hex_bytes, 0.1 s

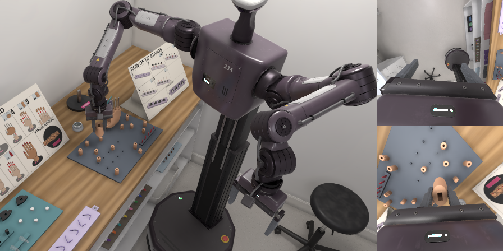R -232 1114 1155, 1 100 -1, -94 0 -33, 34. L 276 739 512, 0 100 0, -72 0 70, 110. Base. Camera 2064, 10 66 74, 99 -15 0

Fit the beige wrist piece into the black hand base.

6C98897C980280A8F1FFF8047FE802800800800000800800800
